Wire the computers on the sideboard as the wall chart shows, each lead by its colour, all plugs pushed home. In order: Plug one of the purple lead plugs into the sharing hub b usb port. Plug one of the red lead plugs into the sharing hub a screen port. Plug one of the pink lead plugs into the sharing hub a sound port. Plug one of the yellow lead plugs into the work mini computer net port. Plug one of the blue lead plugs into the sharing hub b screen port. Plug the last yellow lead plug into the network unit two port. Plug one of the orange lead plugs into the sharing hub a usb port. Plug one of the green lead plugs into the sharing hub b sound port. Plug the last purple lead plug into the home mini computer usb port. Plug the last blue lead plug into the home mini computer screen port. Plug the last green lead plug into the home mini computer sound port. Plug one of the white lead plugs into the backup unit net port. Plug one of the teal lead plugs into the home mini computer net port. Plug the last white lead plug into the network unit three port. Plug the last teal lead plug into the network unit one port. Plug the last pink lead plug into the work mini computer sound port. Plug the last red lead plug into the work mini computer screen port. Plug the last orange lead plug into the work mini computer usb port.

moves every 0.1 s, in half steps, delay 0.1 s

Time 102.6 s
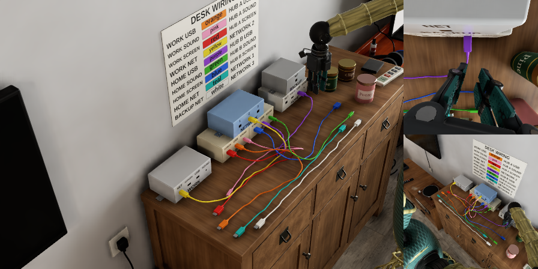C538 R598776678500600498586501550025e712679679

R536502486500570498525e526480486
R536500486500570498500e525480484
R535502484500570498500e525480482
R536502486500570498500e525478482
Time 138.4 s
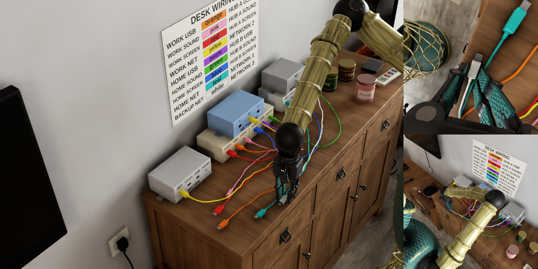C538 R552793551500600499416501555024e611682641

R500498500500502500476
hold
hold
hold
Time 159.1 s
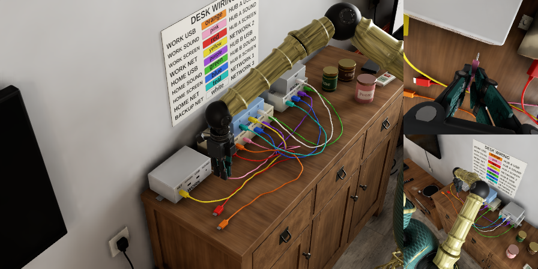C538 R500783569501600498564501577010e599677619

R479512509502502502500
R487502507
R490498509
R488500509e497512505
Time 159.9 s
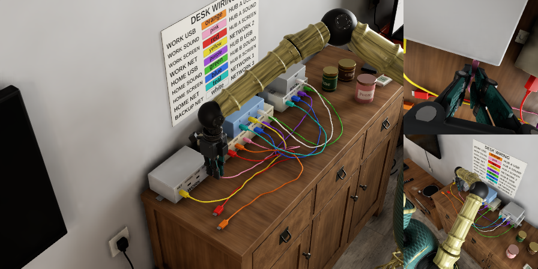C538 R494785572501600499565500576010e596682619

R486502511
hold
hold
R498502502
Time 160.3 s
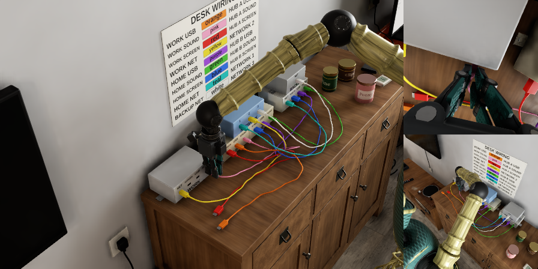C538 R493785573501600499565501576010e595683618

R502502498500500502510
hold
hold
hold
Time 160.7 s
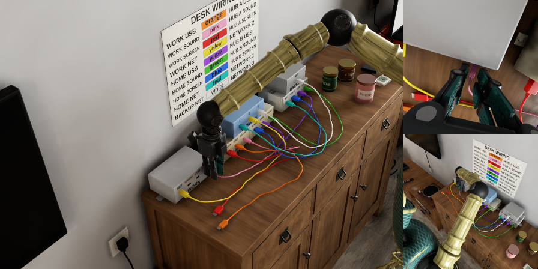C538 R493785573500600499565501576020e596682618

R502496500
R503488497
R507478494500498500500
R515468484500494498500e512486506
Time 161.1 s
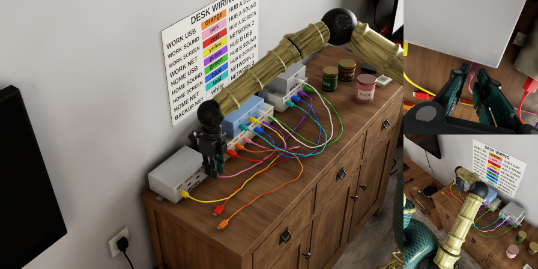C538 R494783573500600499565501576020e596681618

R523460474498488498500
R523464464500472500500
R521474456500456500500
R512490452500440500500e493514504
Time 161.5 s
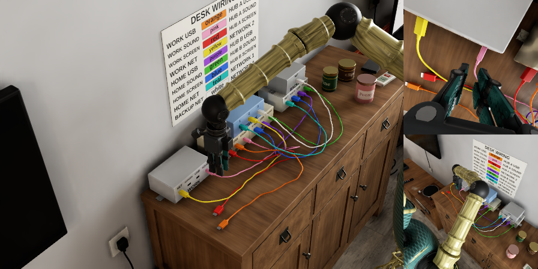C538 R499776566500600499552501586020e599677619

R504500454498430500500e485528507
R500504455498426500500e482532502
R498502455500426500530e481532498
R500502455500424500500e479534499
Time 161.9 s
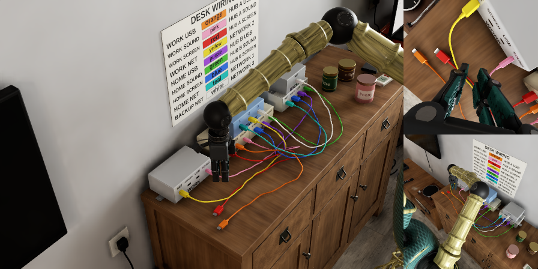C538 R499775557500600498502502600020e596681619

R500502455498424500500e481530498
R500502457498426500500e482528494
R500502455498428500500e482530492
R498502457498432500500e482530492
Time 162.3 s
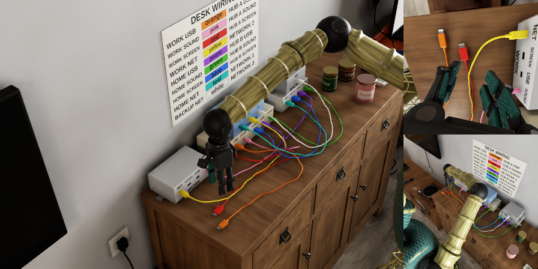C538 R499776547501600497447503585050e592688618

R498502464500438502500e484524491
R500500473500454502500e488518494
R502500483498472500500e495510497
R502500491498486500500e498506498
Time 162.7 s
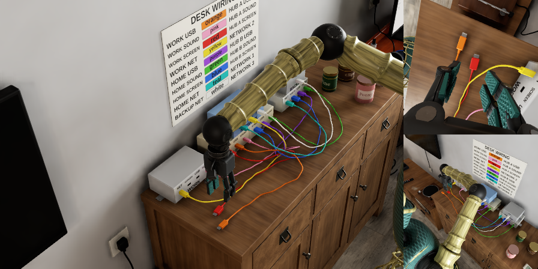C538 R499776540501600498418502557050e589693617

hold
hold
hold
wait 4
R506508501500500500479
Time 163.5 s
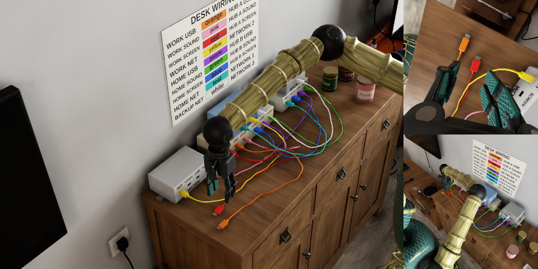C538 R499776539501600497416503554050e589694617

R511514502502502500500
R515522501
R516528500502502502500
R515540501
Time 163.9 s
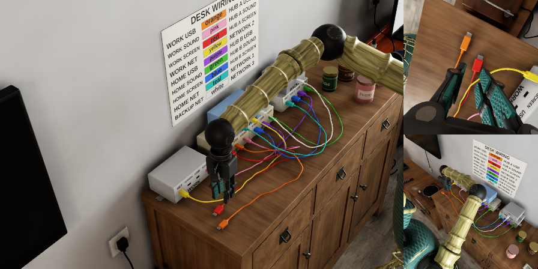C538 R501779539501600498416502555029e589694617

R509544502e495516505
R506540499502500500500e493522504
R498530500
R486516509
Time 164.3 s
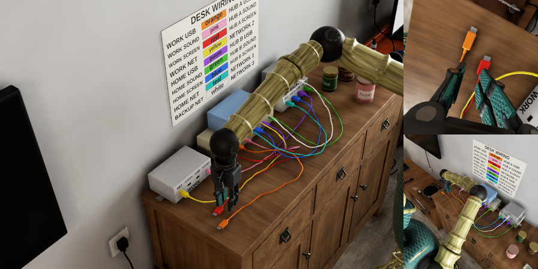C538 R503788540501600499417501555029e588696618

R475504516
R479500515
R489502507
R498504500
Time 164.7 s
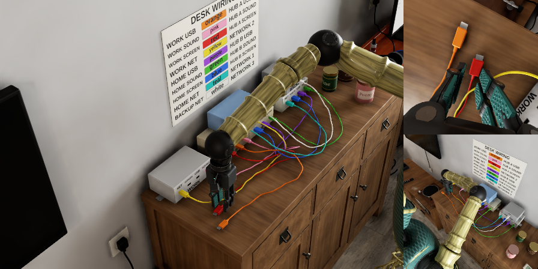C538 R499790542501600499417501555029e587699617

R500508500
R500512500
R500512500
hold
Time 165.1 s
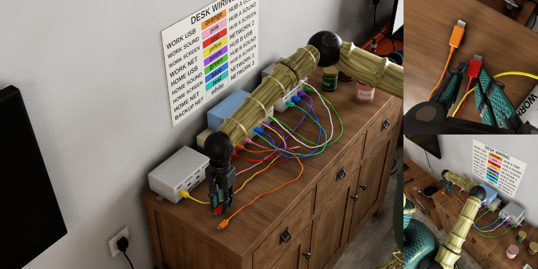C538 R499792542501600500417501555029e587700617

R502502500
R502500500500500500471
R500500500
hold
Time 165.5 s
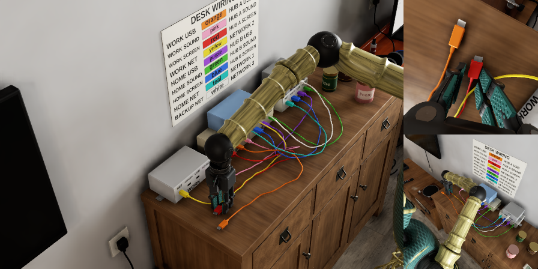C538 R499792542501600500417501555029e586700617

hold
hold
hold
hold
hold
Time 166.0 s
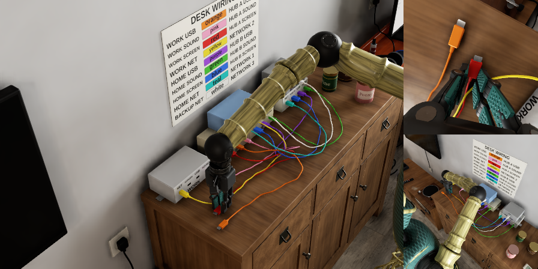C538 R499792542501600500417501555019e586700617

hold
hold
R502488500
R502474500e505492505
R500452500500504500500e507484505
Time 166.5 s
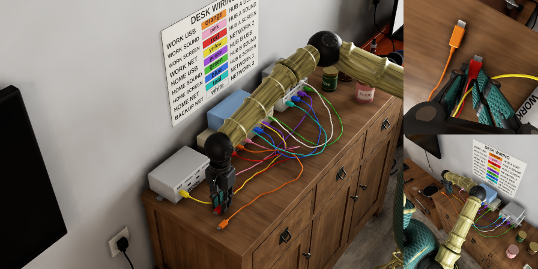C538 R499791542501600500417501555019e587699617

R498440502500512498500
R495444505502528498500
R491456506502544498500
R487474507503560495500e501478477
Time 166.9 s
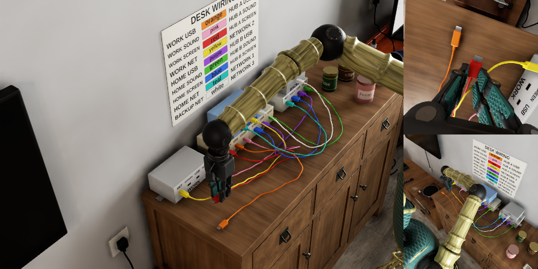C538 R499779543502600500426501567019e589694617

R486490511505570493500e494490475
R485498514503574493500e492492475
R484498512503574493500e495490477
R486498509503574493500e495494477
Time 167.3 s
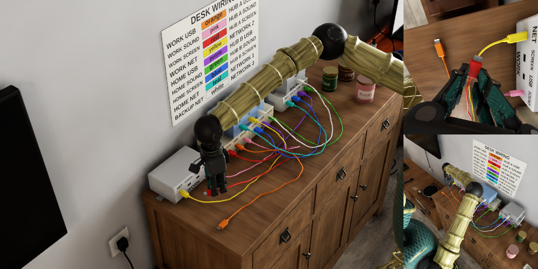C538 R495777546507600500470502595019e588690612

R484498510500574492500e496496480
R484498512498574492500e497496486
R484498512498574492500e498498490
R484504512499568494500e497502495
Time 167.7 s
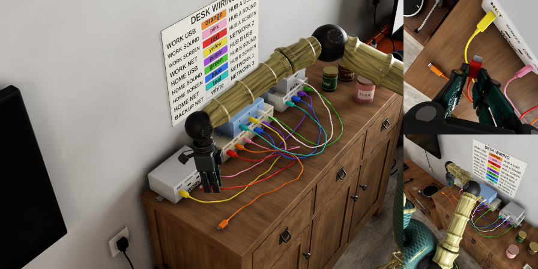C538 R492777548512599495526502597019e587689607

R481512515499560494500e496508499
R479520517497544497500
R478526519498526498500
R481522517
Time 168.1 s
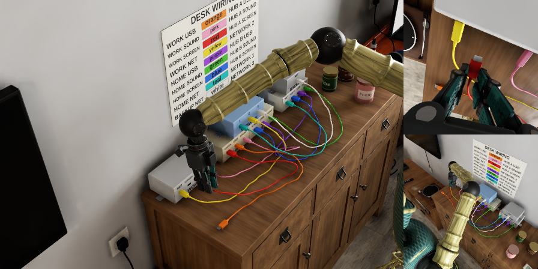C538 R488780551513598488562501579019e586691606

R488516509500502500500
R495510503
hold
hold
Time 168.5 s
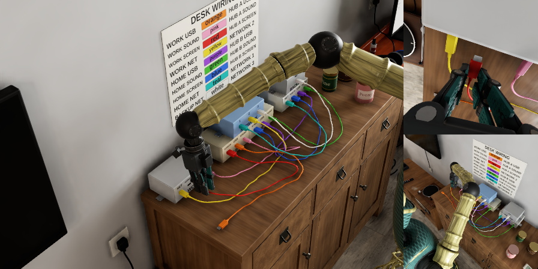C538 R485783553513598487564501577019e584694606

hold
R485506506502502502500
R474512512504504501500
R477510509
R485502507
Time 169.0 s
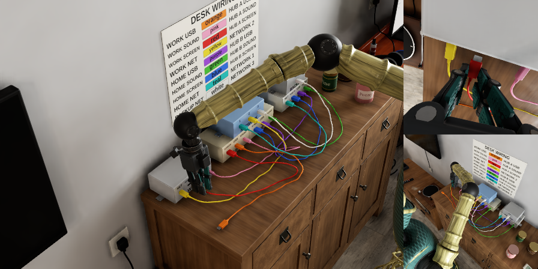C538 R482785554513599489565500576019e583696604

R490500510
R488500511
R485502514
R483502516
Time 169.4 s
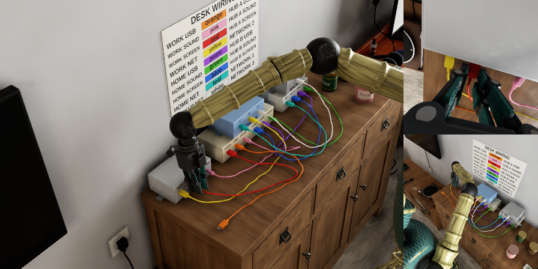C538 R480785556513599489565500576019e581698603

R485502514
hold
R492502508503500503500
Re499504504
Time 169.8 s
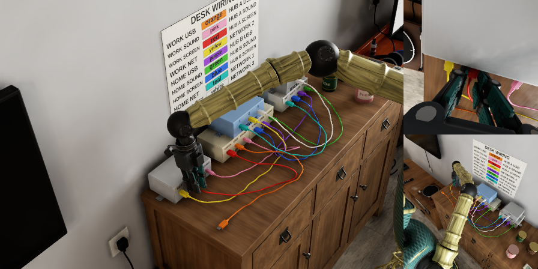C538 R479785557513598489565500576019e581699602

hold
hold
R495502505
R500502502500500502510
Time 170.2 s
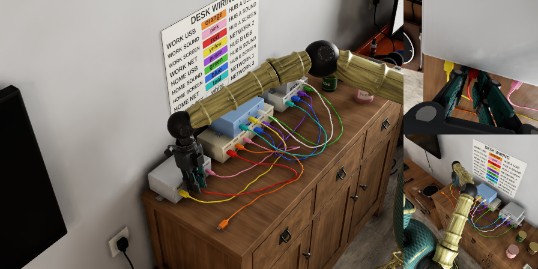C538 R479785557513599489565500576019e581700603

hold
R502500500
hold
R502496498
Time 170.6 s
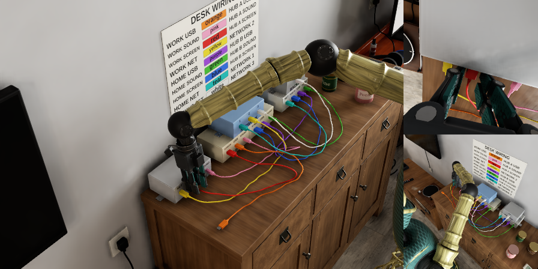C538 R479785557512599489565500576029e581699603

R502490498
R505480495
R515466486505498505500
R525460476509492512500
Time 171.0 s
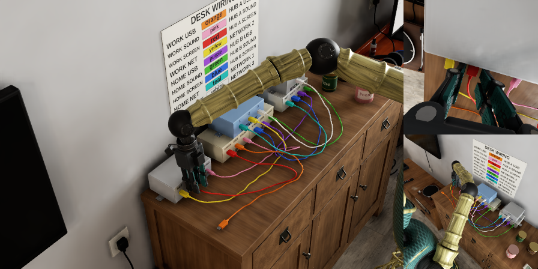C538 R479783557512599489565500576029e582697603

R533462466510478516500
R536472459509464514500e527448502
R533486456504448509500e516474509
R531496456501434504500e507494511
